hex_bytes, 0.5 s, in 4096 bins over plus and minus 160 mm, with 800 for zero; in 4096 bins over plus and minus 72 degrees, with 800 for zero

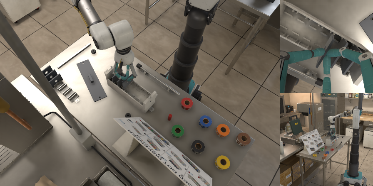R -52 872 560, 3 100 -2, -75 4 66, 1, tips 0 -10 199, 4 4 199, -5 4 199. Base. Camera 998, 1 88 48, 100 -1 0

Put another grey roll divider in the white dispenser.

80C7FC84D8087C8803FFF800800800800800800800800800800800800
